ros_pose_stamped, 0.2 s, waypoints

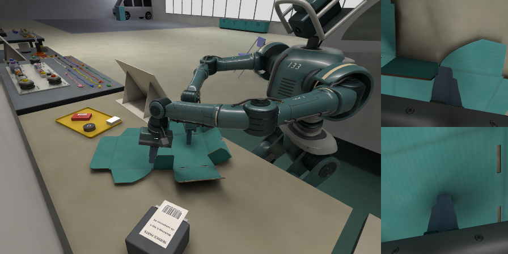R 485 -25 15, 1 10 -99, 0 -99 -10, 0. L 647 144 64, 21 1 -98, 98 0 21, 0. Base. Camera 610 747 554, -14 -85 -51, -99 15 3
right_pose: {position: {x: 0.4847, y: -0.0246, z: 0.0150}, orientation: {x: -0.999, y: 0.000, z: -0.005, w: 0.050}}
right_gripper: {position: 0.0000}
left_pose: {position: {x: 0.6468, y: 0.1438, z: 0.0642}, orientation: {x: 0.704, y: 0.703, z: 0.077, w: 0.069}}
left_gripper: {position: 0.0000}
base: {forward: 0.0000, left: 0.0000, turn_left: 0.000}

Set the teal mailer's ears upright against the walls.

right_pose: {position: {x: 0.4838, y: -0.0257, z: 0.0071}, orientation: {x: -0.999, y: 0.000, z: -0.004, w: 0.048}}
right_gripper: {position: 0.0003}
left_pose: {position: {x: 0.6367, y: 0.1432, z: 0.0742}, orientation: {x: 0.704, y: 0.703, z: 0.078, w: 0.071}}
base: {forward: -0.0001, left: 0.0000, turn_left: 0.000}
